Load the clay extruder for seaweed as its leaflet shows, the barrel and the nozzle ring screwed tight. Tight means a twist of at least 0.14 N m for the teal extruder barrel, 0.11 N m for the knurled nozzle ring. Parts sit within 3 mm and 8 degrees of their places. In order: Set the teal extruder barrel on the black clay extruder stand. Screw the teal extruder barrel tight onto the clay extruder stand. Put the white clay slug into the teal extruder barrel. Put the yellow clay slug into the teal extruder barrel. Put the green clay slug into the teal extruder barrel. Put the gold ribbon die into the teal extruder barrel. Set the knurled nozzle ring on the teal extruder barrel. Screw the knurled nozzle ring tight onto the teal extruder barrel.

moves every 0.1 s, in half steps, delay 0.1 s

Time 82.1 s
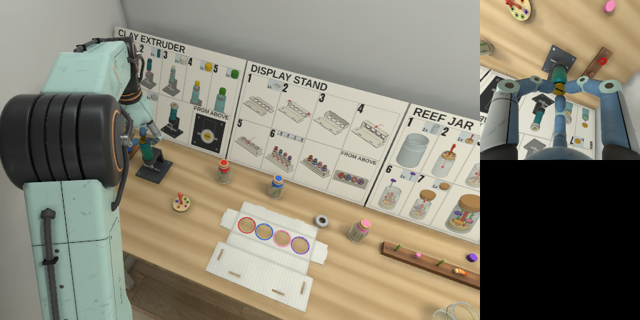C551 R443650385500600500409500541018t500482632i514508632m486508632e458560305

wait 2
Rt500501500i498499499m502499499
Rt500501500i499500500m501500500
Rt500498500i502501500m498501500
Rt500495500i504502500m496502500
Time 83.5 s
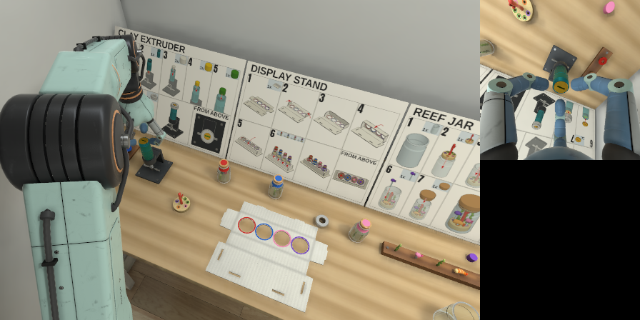C551 R445646385500600500408500540043t500470632i525515632m475515632e458558303

R579460475500484500500
R602468466500482500500
R614474462500478500500
R618490462500478500500
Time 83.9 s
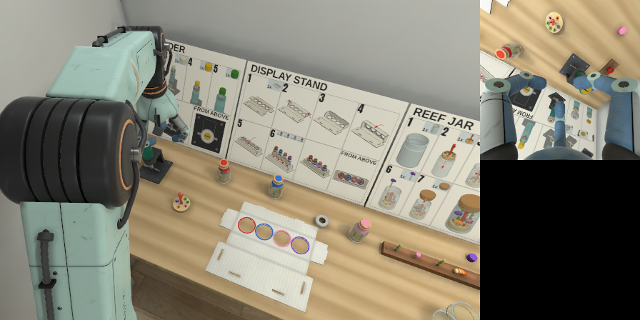C551 R462640379500600501404500529046t500469632i527515632m473515632e464554296

R620506462500478500500
R618520462500476498500
R618530462498476498500
R614534462500478498500
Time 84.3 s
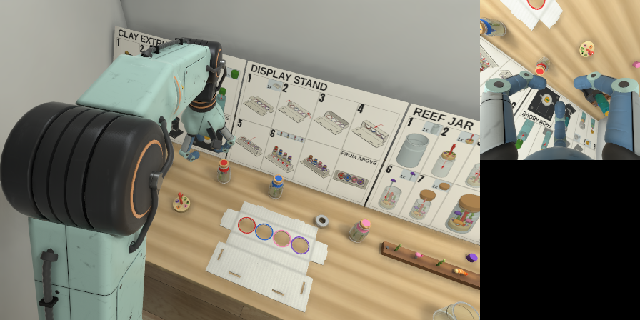C551 R491643369499600500400499509046t500469632i527515632m473515632e473551290

R614534462500478498500
R616528462500478498500
R618522462500478498500
R620520462500476498500
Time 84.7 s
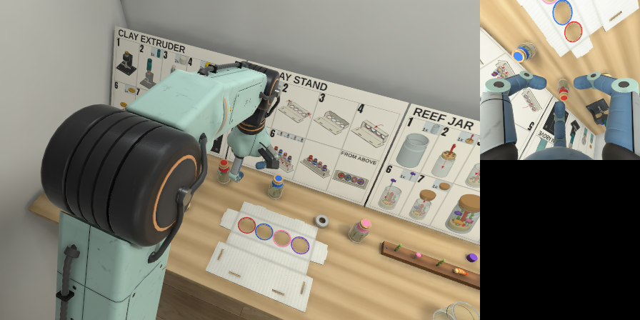C551 R517649360499600500400499492046t500469632i527515632m473515632e480553290

R618520462500476498500
R618524462500476498500
R616530464500476498500
R612542465500478498500
